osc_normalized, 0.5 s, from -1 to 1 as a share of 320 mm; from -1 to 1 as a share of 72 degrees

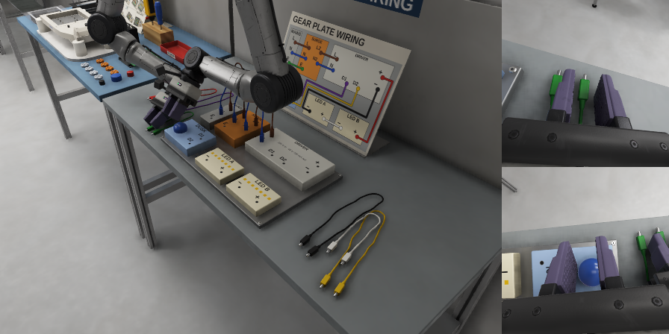R -80 -69 111, -70 -5 -72, -7 100 0, 26. L -97 56 27, -88 -12 -45, -14 99 0, 26. Base. Camera -530 -1034 714, 48 62 -62, 78 -62 -1

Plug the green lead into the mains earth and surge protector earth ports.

[0.000, 0.000, 0.000, 0.000, 0.000, 0.000, 0.45, 0.000, 0.000, 0.001, 0.000, 0.000, 0.000, 1.00, 0.000, 0.000, 0.000]
